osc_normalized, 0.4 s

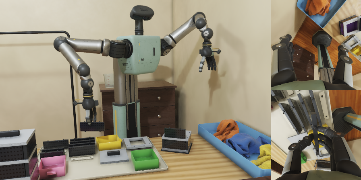R 135 -517 173, 0 1 -100, -66 75 0, 7, tips 0 -13 145, 23 12 147, 0 12 146, -23 12 147. L 482 202 445, 0 0 -100, 0 -100 0, 126, tips 0 76 145, 23 -74 147, 0 -74 147, -23 -74 147. Base. Camera 1373 -1315 607, -71 68 -17, 69 72 -3

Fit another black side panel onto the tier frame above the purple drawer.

[0.560, 0.193, 0.090, 0.014, 0.008, -0.418, 1.00, 0.000, -0.007, 0.007, 0.000, 0.006, 0.001, 0.000, 0.000, 0.000, 0.000, 0.000, 0.000, 0.001, -0.004, 0.000, 0.000, 0.000, 0.000, -1.00, 0.000, 0.000, 0.000, 0.000, 0.000, 0.000, 0.000, 0.000, 0.000, 0.000, 0.000, 0.000, 0.000, 0.000, 0.000]
